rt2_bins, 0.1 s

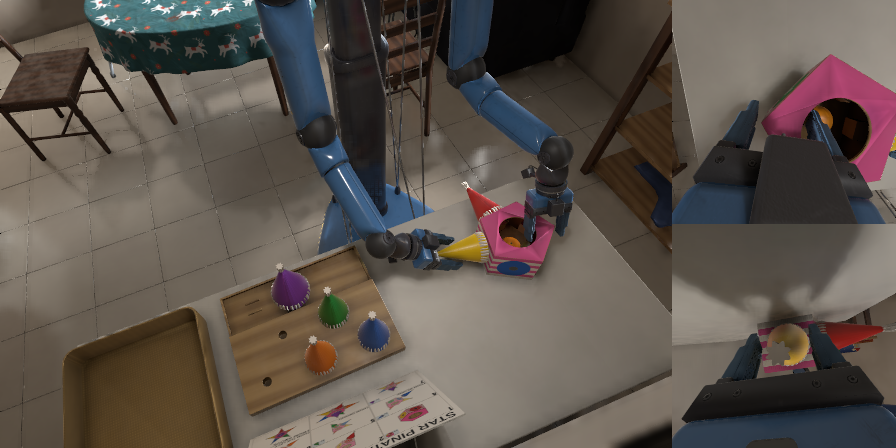R 446 31 46, 18 83 -52, -98 22 0, 66. L 505 254 92, 39 -8 -92, -23 -97 -2, 70. Base. Camera 900 -361 1094, -53 11 -84, 35 93 -10

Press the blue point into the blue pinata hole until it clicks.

0 128 127 130 128 128 128 75 128 128 130 128 128 128 66 128 128 128
